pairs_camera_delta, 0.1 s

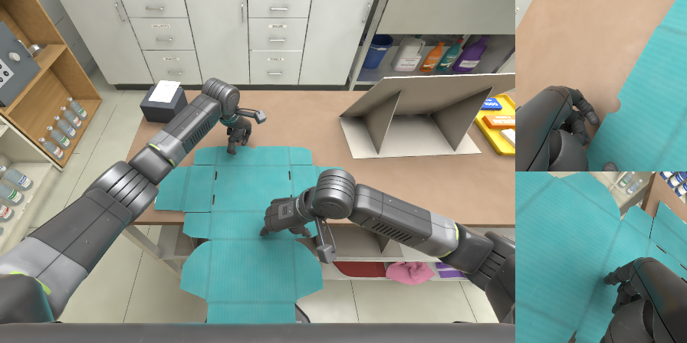R 67 157 614, 17 52 84, -98 3 18, 71, tips 15 -12 123, 15 104 124, 6 44 74, -10 40 66, -21 39 60. L -60 -71 768, -15 79 59, -42 49 -76, 31, tips 15 -15 113, 15 -79 114, 6 -43 74, -10 -40 66, -21 -39 59. Base. Head 0 55. Camera 1453, 0 -57 -82

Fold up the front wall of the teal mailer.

R: position x=+0 y=+4 z=+6 rotation rx=+0.0 ry=+0.1 rz=+0.1 grip=-1 thumb thumb_x=+0 thumb_y=+0 thumb_z=+0 index index_x=+0 index_y=+2 index_z=-1 middle middle_x=+0 middle_y=+0 middle_z=+0 ring ring_x=+0 ring_y=+0 ring_z=-1 little little_x=+0 little_y=+0 little_z=+0 | L: position x=+0 y=+6 z=+9 rotation rx=+0.3 ry=+0.1 rz=-0.1 grip=-5 thumb thumb_x=+0 thumb_y=-5 thumb_z=-1 index index_x=+1 index_y=+6 index_z=-3 middle middle_x=+0 middle_y=+0 middle_z=-1 ring ring_x=+0 ring_y=+0 ring_z=-1 little little_x=+0 little_y=-1 little_z=-1 | base forward=+0 left=+0 turn_left=+0.0
